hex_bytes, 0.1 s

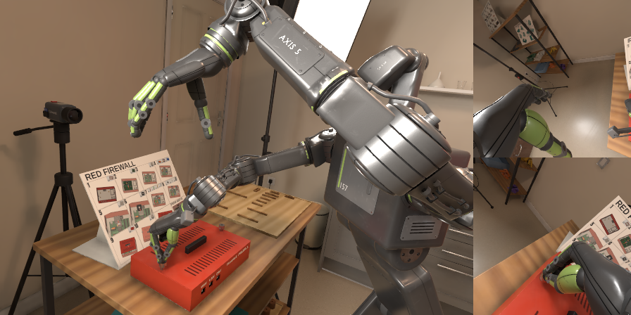R -142 460 668, 0 100 1, -98 0 19, 0, tips 16 45 123, 25 52 126, 6 50 125, -10 43 56, -22 42 51. L -96 90 485, 0 100 0, 97 0 23, 96, tips 15 12 123, 21 -106 124, 4 -106 125, -13 -107 122, -28 -104 102. Base. Camera 568, 3 25 97, 99 -11 0

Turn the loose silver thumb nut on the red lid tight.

7FB80780B806801556FFF8008008008008008008008008008008008008008008008047FE801800800800000800800800800800800800800800800800800800800800800800800
